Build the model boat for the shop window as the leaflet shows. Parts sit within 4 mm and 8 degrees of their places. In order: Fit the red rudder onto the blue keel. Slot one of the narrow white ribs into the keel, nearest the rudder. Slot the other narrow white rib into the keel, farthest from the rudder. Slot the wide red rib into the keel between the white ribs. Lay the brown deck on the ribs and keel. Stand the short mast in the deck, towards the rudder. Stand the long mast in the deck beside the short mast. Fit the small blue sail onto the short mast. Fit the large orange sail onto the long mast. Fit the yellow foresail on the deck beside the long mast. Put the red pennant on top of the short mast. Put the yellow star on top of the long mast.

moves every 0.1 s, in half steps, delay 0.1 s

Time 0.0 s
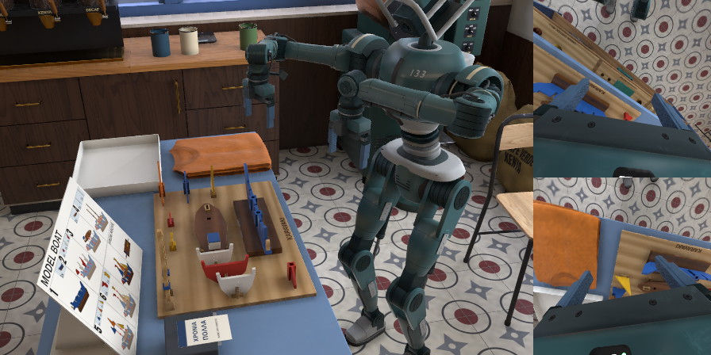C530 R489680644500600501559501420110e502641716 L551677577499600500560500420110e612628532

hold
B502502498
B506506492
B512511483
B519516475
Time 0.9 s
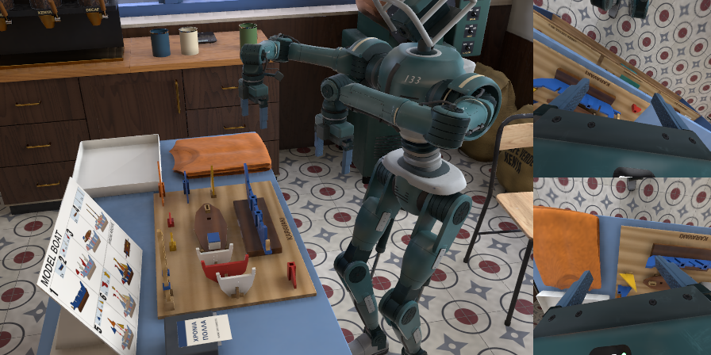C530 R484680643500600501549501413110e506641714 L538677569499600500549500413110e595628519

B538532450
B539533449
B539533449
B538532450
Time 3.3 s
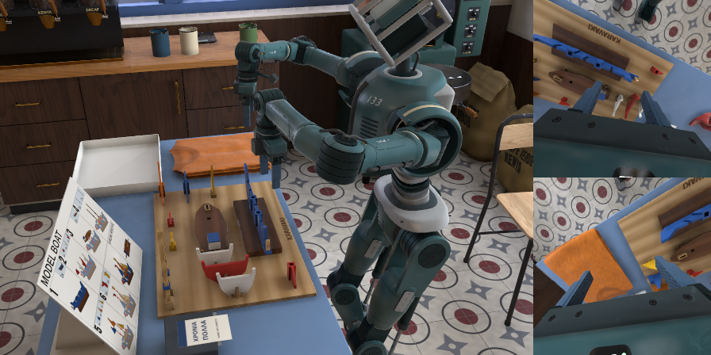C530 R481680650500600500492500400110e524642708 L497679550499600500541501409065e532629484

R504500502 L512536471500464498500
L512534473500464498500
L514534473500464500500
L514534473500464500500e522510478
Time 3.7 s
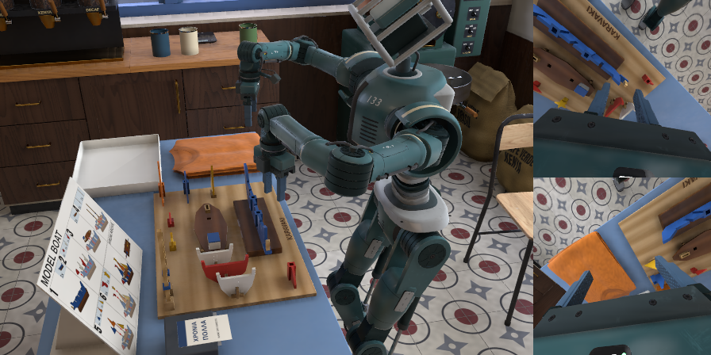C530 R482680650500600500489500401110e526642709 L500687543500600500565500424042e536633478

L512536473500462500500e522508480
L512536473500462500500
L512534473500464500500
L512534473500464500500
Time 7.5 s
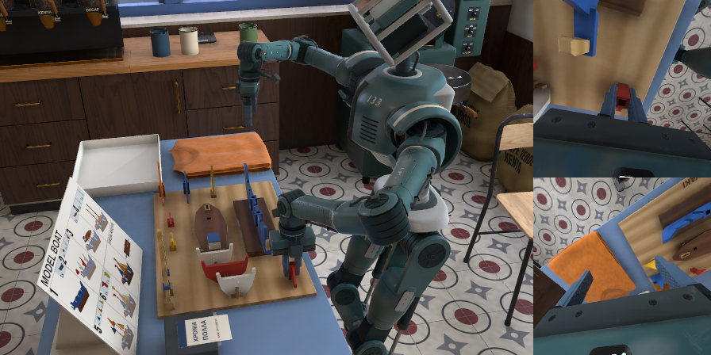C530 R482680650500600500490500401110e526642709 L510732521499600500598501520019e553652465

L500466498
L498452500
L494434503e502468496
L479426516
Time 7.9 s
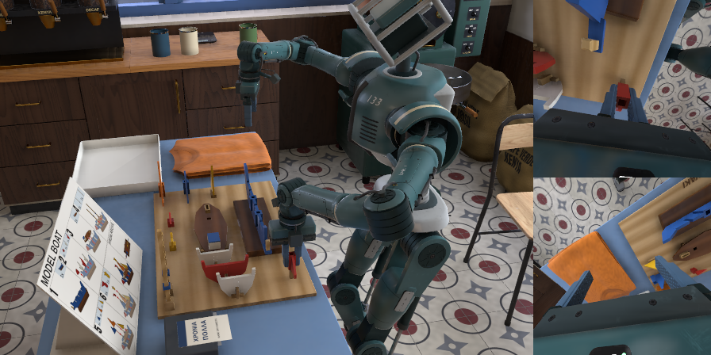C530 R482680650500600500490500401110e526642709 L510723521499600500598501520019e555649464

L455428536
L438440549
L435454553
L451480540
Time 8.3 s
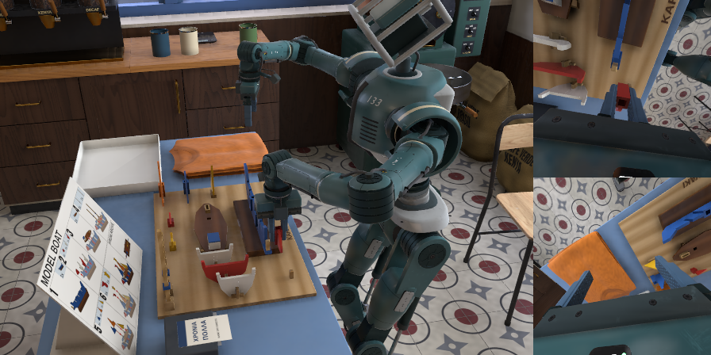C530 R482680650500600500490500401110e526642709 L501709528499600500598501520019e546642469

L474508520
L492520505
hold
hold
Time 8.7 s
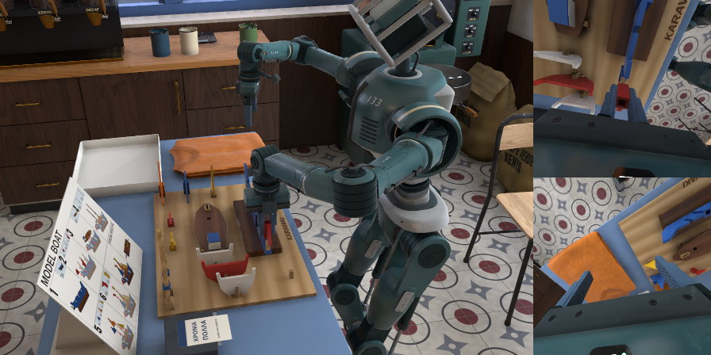C530 R482680650500600500490500401110e526642709 L495709534499600500598501520019e539642474

hold
L502504502
L502508502
L500510502
L500510502
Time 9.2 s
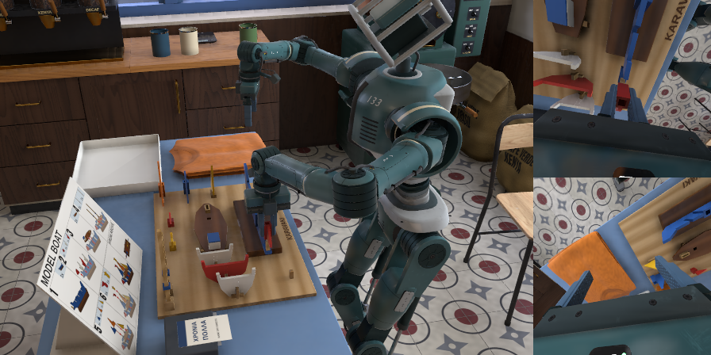C530 R482680650500600500490500401110e526642709 L495710534499600500598501520019e539643474

L500510500
L500512500
L500512500
L500510500
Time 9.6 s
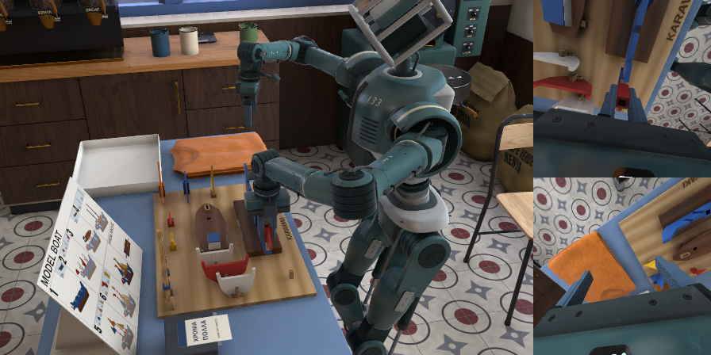C530 R482680650500600500490500401110e526642709 L495712534499600500598501520019e539644474

L500516500
L500520500
L500500500
hold
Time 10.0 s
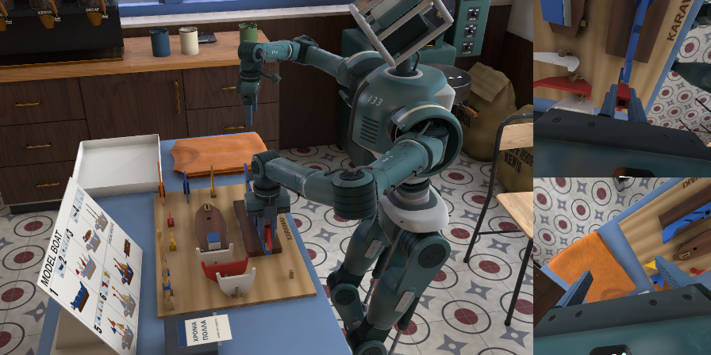C530 R482680650500600500490500401110e526642709 L495712534499600500598501520019e539644474

hold
hold
hold
hold
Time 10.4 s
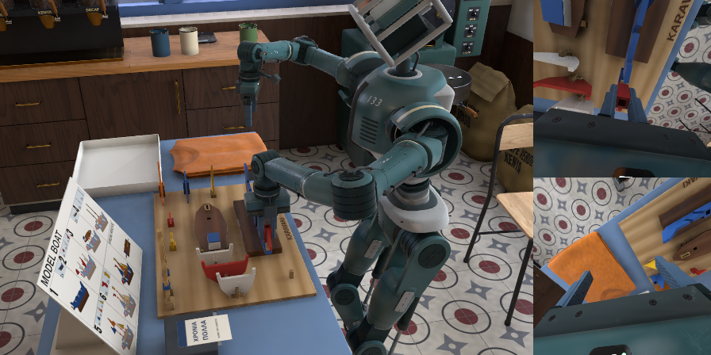C530 R482680650500600500490500401110e526642709 L495712534499600500598501520019e539644474

L502496500
L502492500
hold
hold
hold
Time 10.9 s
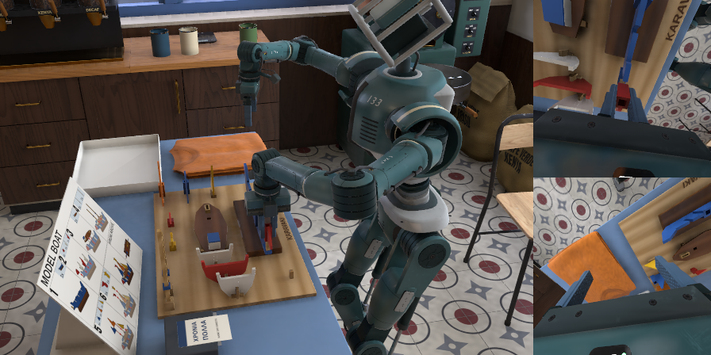C530 R482680650500600500490500401110e526642709 L495711534499600500598501520019e539644474

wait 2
L500502498
L500506498
L500510500
L500510500
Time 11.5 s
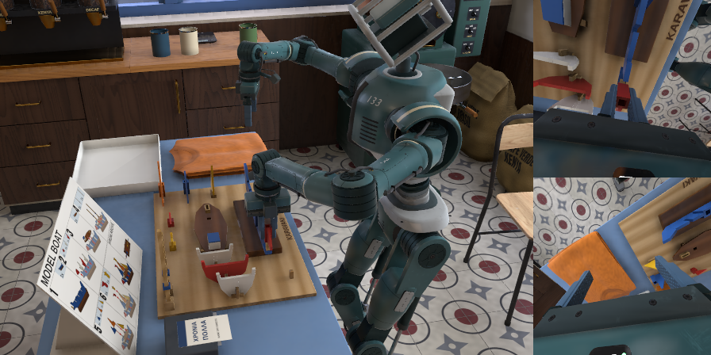C530 R482680650500600500490500401110e526642709 L495712534499600500598501520019e539644474

L500510500
L500510500
L500512500
L500510500
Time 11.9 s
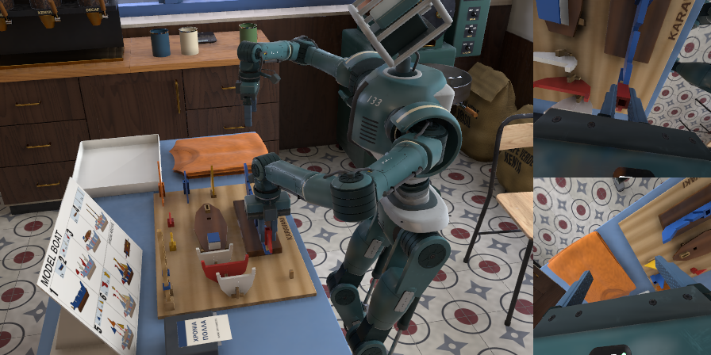C530 R482680650500600500490500401110e526642709 L495714534499600500598501520019e539645474

L500510500
L500510500
L502510500
L502510500
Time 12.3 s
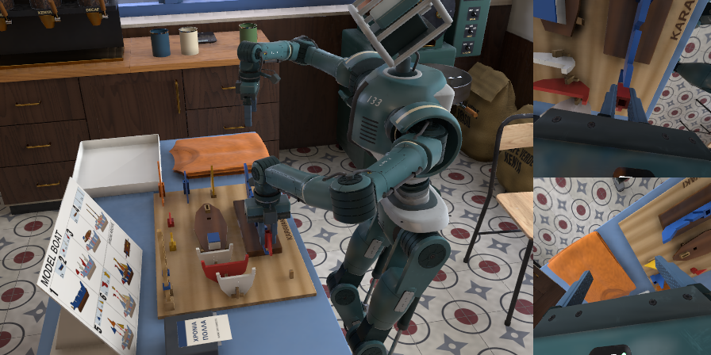C530 R482680650500600500490500401110e526642709 L495716534499600500598501520019e539646474

L500510500
L500512500
L500508500
hold
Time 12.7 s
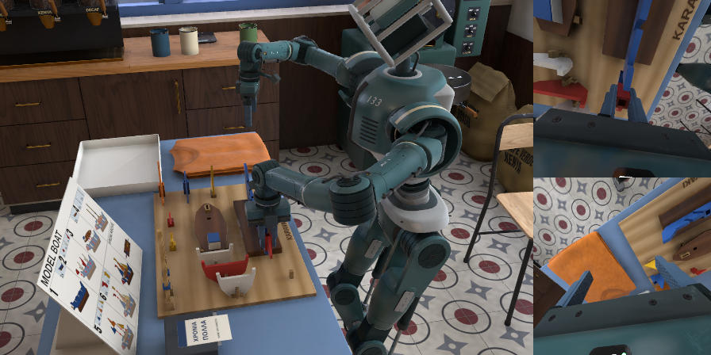C530 R482680650500600500490500401110e526642709 L495719534499600500598501520019e539647474

hold
L500500500500500500516
hold
hold
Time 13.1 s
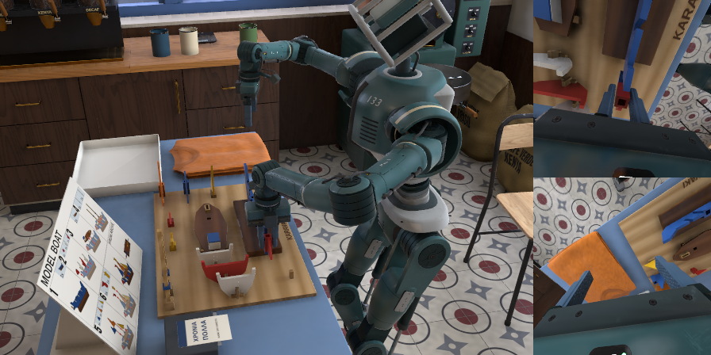C530 R482680650500600500490500401110e526642709 L495719534499600500598501520028e539647475

hold
L500498500
L500488500
L500474500
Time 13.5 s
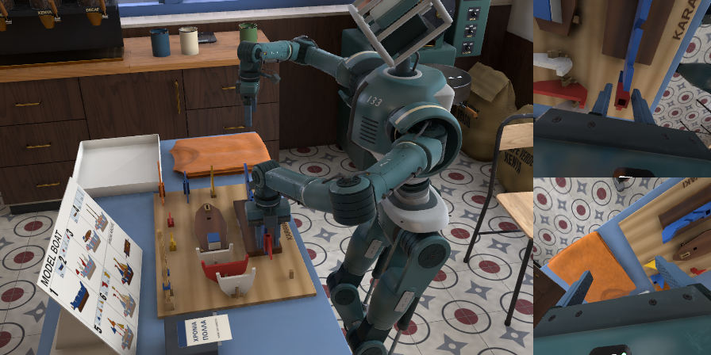C530 R482680650500600500490500401110e526642709 L495719534499600500598501520035e539647475

L498452500
L496440496500506500500
L491454487500518500500
L484476479500530500500
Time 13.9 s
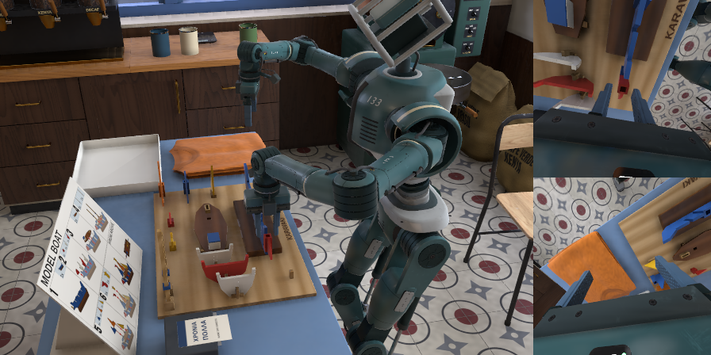C530 R482680650500600500490500401110e526642709 L494708533499600501599501516035e540643474

L480492474500536500500
L480502476500536500500
L480506476500536500500
L478506476500536500500e502496498
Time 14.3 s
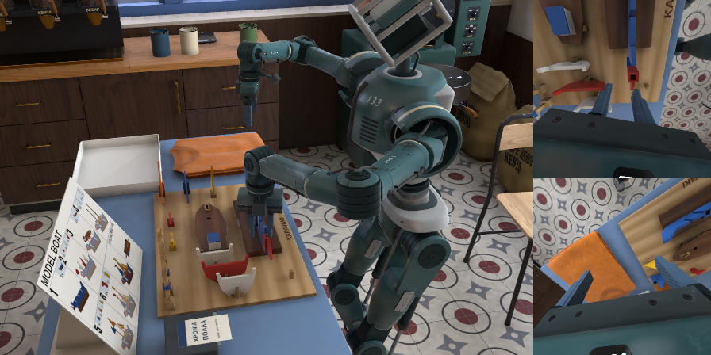C530 R482680650500600500490500401110e526642709 L490707528499600501599501489035e541643473

L480506476500536500500
L480506476498536500500
L480508474498536500500
L480506476500536500500
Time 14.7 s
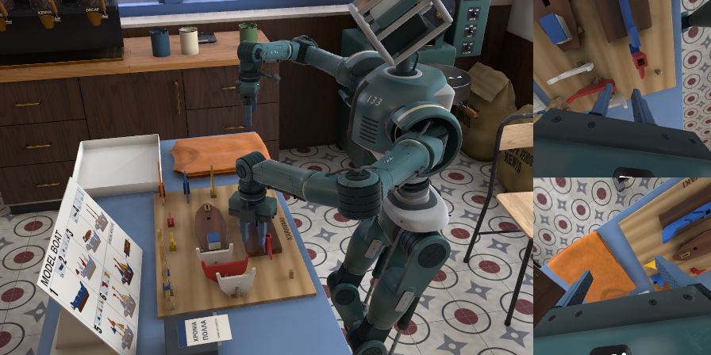C530 R482680650500600500490500401110e526642709 L486708523499600500593501463035e541643472

L480504476500536500500
L480506476500536502500
L480506476500536502500
L480506474500536500500
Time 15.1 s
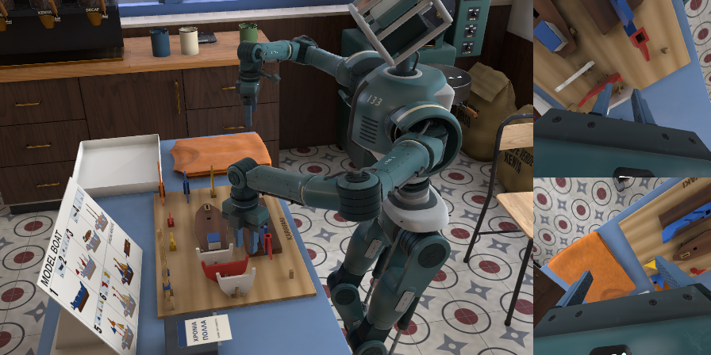C530 R482680650500600500490500401110e526642709 L481709517499600501579501439035e541644472

L480506476500536500500
L480506476498536500500
L480504476498536500500
L480504476500536500500
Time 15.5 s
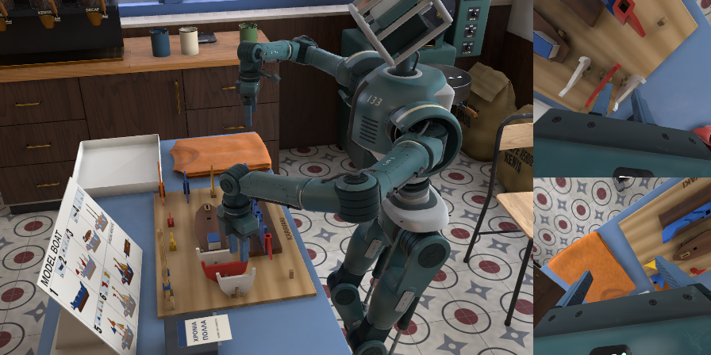C530 R482680650500600500490500401110e526642709 L477710512499600500562501421035e541645473

L480506476500536500500
L480510476500536500500
L480518476500536500500
L482526478500534500500
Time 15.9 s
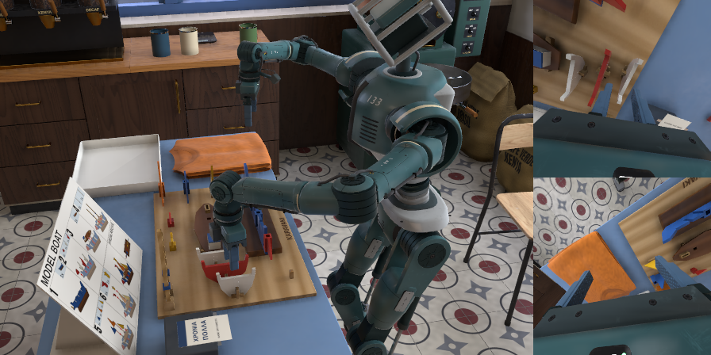C530 R482680650500600500490500401110e526642709 L473712507499600501538501407035e540646474

L487530485500522502500
L495528494500510502500
L498516498500504500500
hold
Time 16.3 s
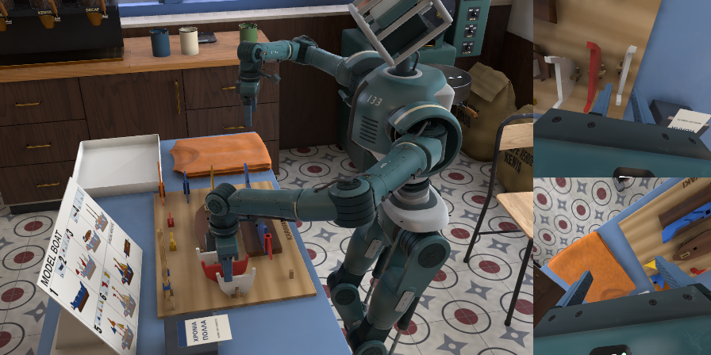C530 R482680650500600500490500401110e526642709 L470718504499600501521501402035e538649475

hold
hold
L500510502
L500518502
L500528502500502500500
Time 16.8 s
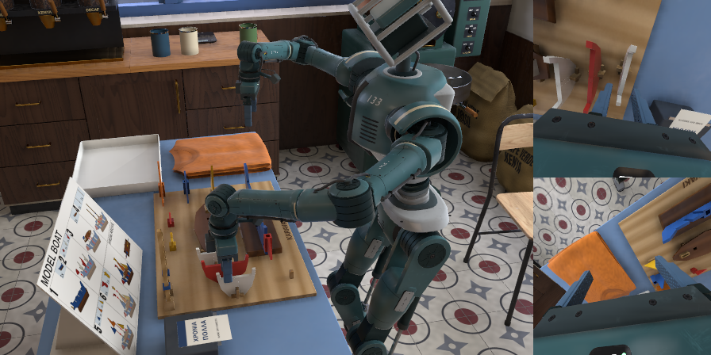C530 R482680650500600500490500401110e526642709 L470719504499600501520501402035e538649475

L500534502
L500532500
L500522500
L500510500
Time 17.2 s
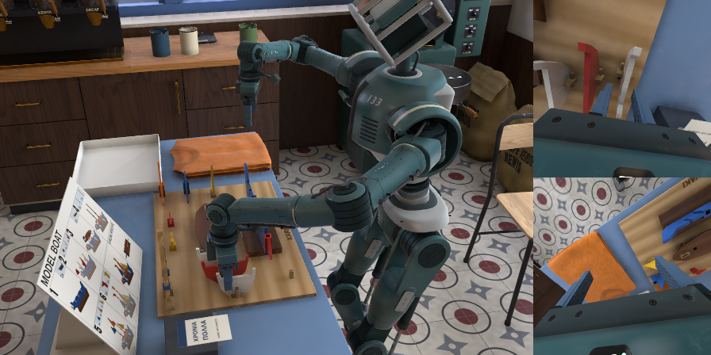C530 R482680650500600500490500401110e526642709 L469726504499600501520501402035e537652476

hold
L500500500
hold
L500500500500500500466
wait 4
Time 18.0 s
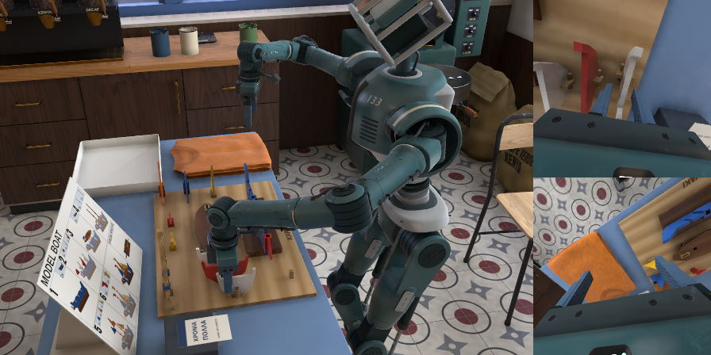C530 R482680650500600500490500401110e526642709 L469727504499600501520501402035e537653476

hold
hold
hold
hold
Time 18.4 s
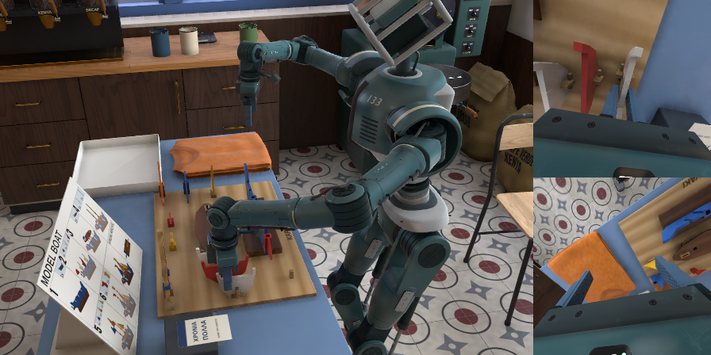C530 R482680650500600500490500401110e526642709 L469727504499600501520501402011e537653476

hold
L500498500
L500490500
L500478500
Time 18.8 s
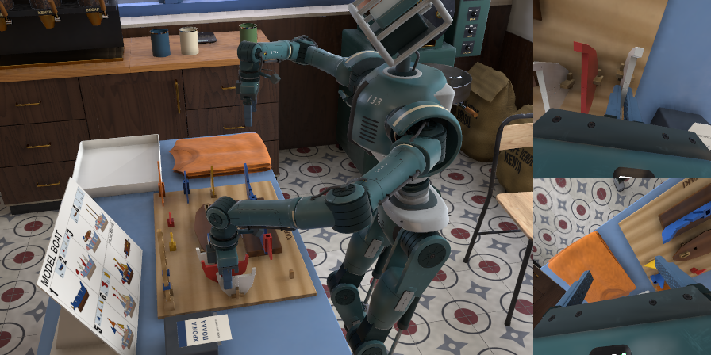C530 R482680650500600500490500401110e526642709 L469727504499600501520501402007e537653476

L498470500e496480500
L498464500
L500458502
L500448502
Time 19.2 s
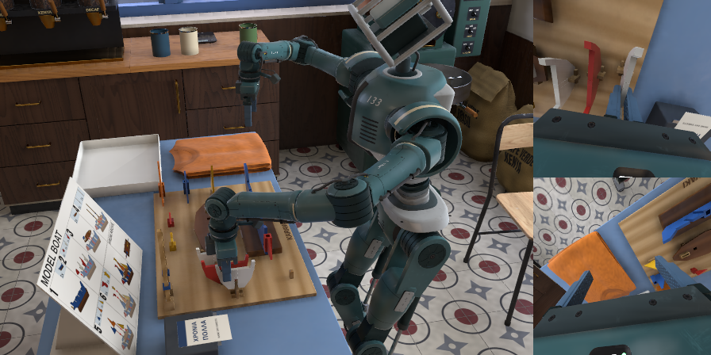C530 R482680650500600500490500401110e526642709 L469720504499600501520501402007e538649476

L501428508
L506418523
L516432555
L523454584500500498500
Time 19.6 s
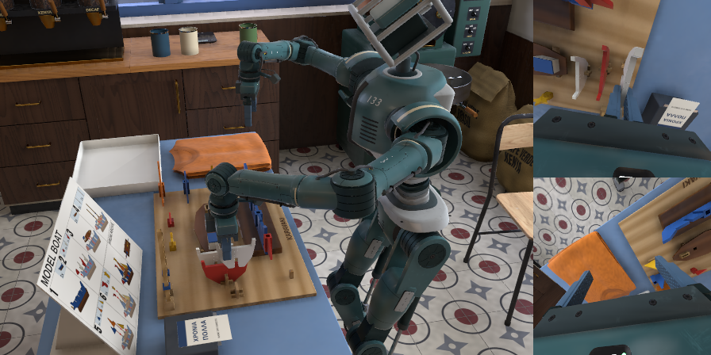C530 R482680650500600500490500401110e526642709 L470704508499600501520501402007e539643475

L528470597
L528474599
L528474601e473478530
L530476601
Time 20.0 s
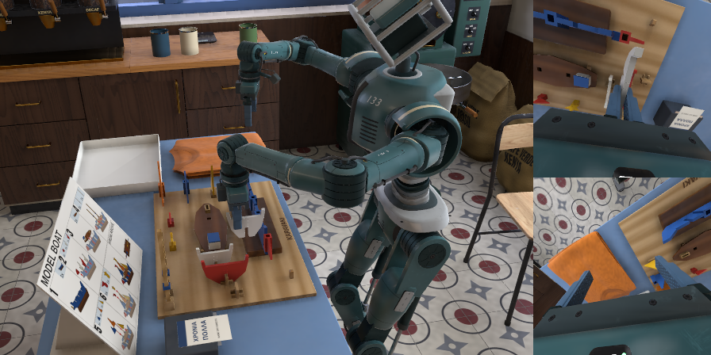C530 R482680650500600500490500401110e526642709 L477697529499600501520501402007e534640479

L528480599
L527490592
L522518574
L516542553
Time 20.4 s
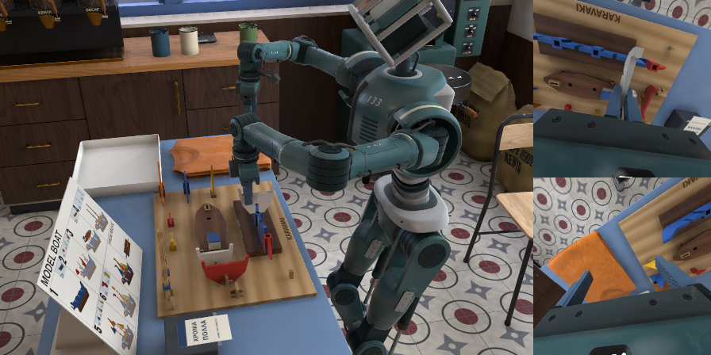C530 R482680650500600500490500401110e526642709 L483694550500600500520500402007e527636488

L510546529
L503534508
L500518500
hold
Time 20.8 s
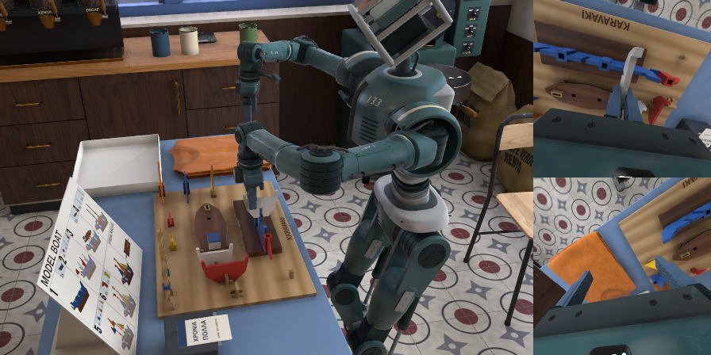C530 R482680650500600500490500401110e526642709 L485703556500600501520501402007e524640492

hold
L500506500498498500500
L502514500
L502520500
L500524498
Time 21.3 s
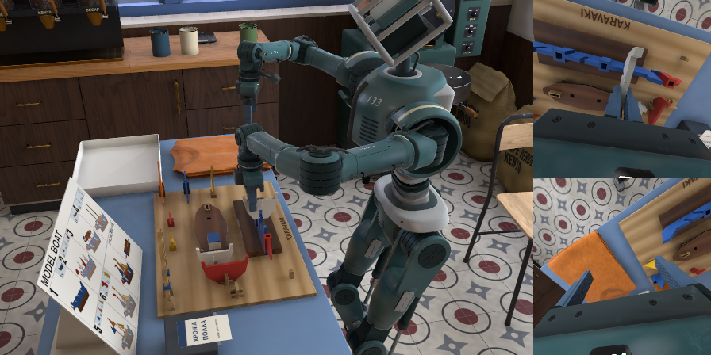C530 R482680650500600500490500401110e526642709 L485704556500600500521500402007e524641492

L500526498
L500526500
L500524502
L500518500
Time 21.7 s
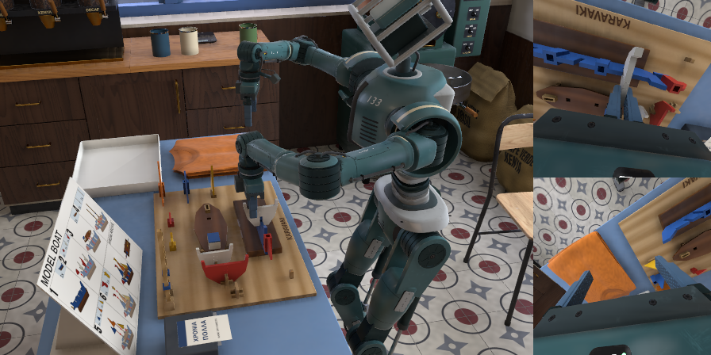C530 R482680650500600500490500401110e526642709 L485710555500600500521500402007e523644492

L500508500
hold
hold
L500502500
L500504500
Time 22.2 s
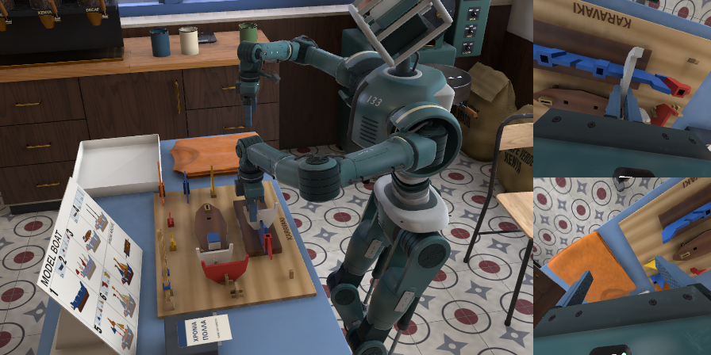C530 R482680650500600500490500401110e526642709 L485712556500600500521500402007e523645492

L500508500
L500510500
L502510500
L502510500
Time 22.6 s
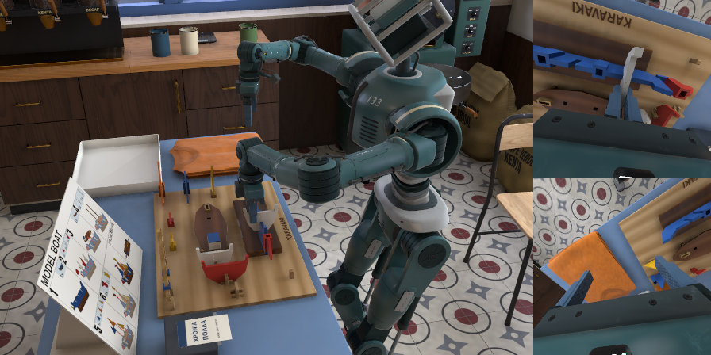C530 R482680650500600500490500401110e526642709 L485714556500600500521500402007e523646493

L500510500
L500510500
L500510500
L500510500
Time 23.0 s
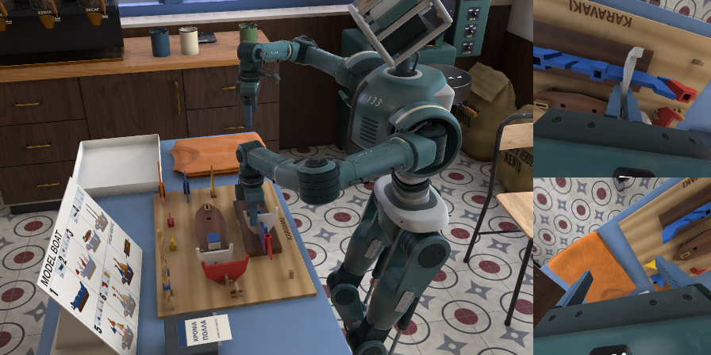C530 R482680650500600500490500401110e526642709 L485716555500600500521500402007e523647493

L500510500
L500510500
L500512500
L502512500
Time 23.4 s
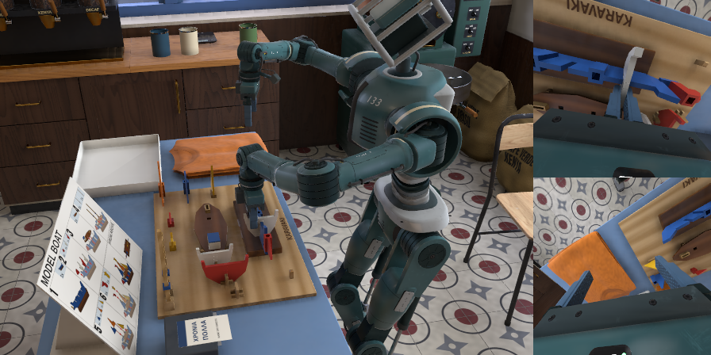C530 R482680650500600500490500401110e526642709 L485719555500600500521500402007e523648493

L502510500
L502510500
L500508500
hold
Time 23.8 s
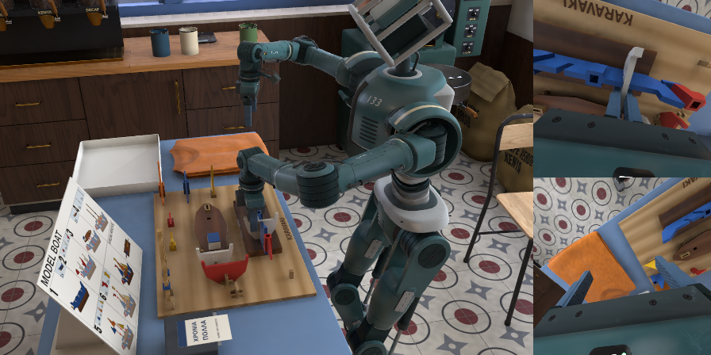C530 R482680650500600500490500401110e526642709 L485721555499600500521500402007e523650493

hold
L502504500500500500525
hold
hold
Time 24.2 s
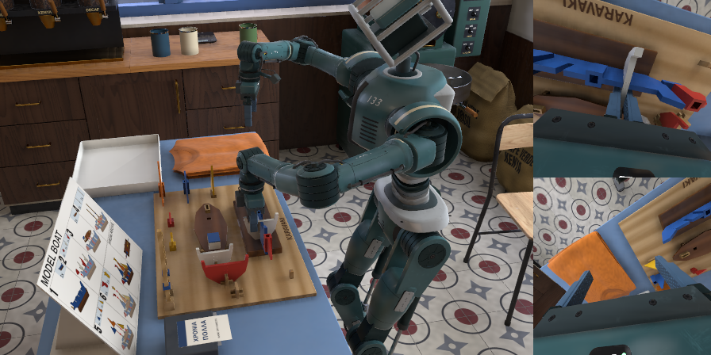C530 R482680650500600500490500401110e526642709 L485721555500600500521500402008e523650493

hold
hold
hold
L498498500
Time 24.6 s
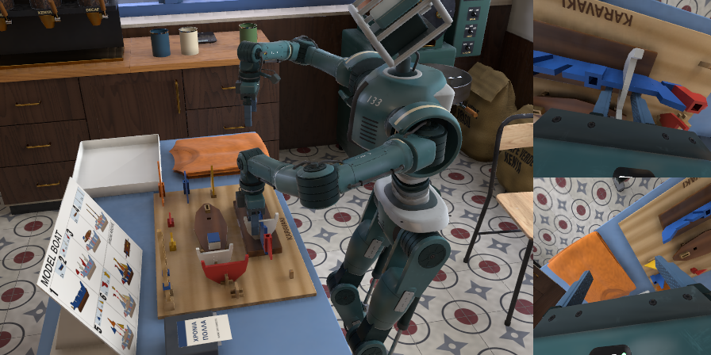C530 R482680650500600500490500401110e526642709 L485722555500600500521500402032e523650493

L498486500e498484502
L500470500e500478498
L500446500
L494428496
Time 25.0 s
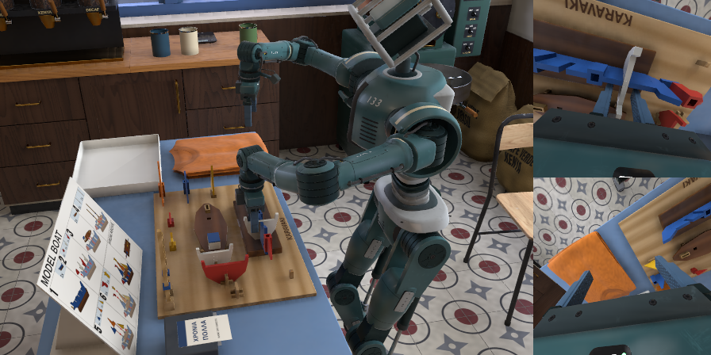C530 R482680650500600500490500401110e526642709 L485718555500600500521500402032e523647493

L472438476
L447462456
L431492440
L425516434
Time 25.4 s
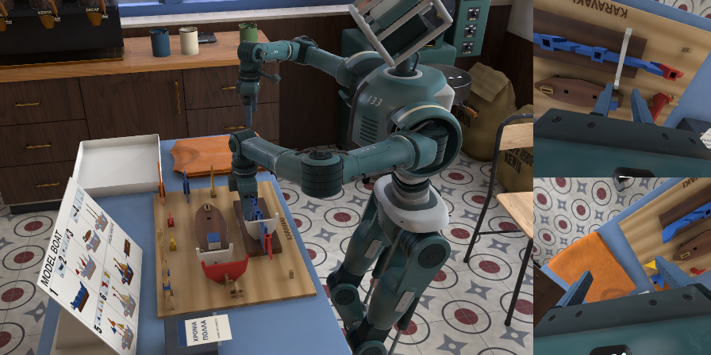C530 R482680650500600500490500401110e526642709 L481706552500600500520500402032e524642491

L423526432
L425528434498500500500
L432536442
L446542451500500500500
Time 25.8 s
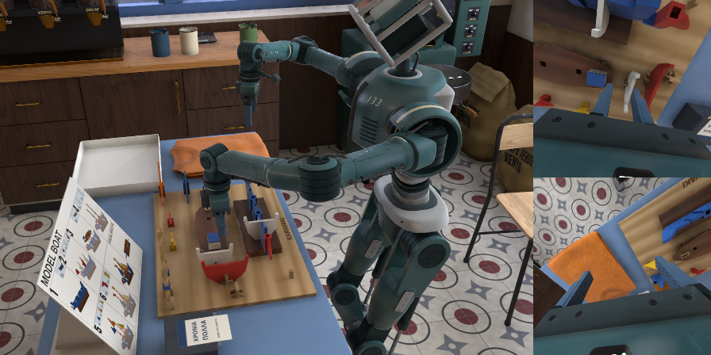C530 R482680650500600500490500401110e526642709 L462710536500600500521500402032e523646493

L468540471
L487532489
L496518498
hold
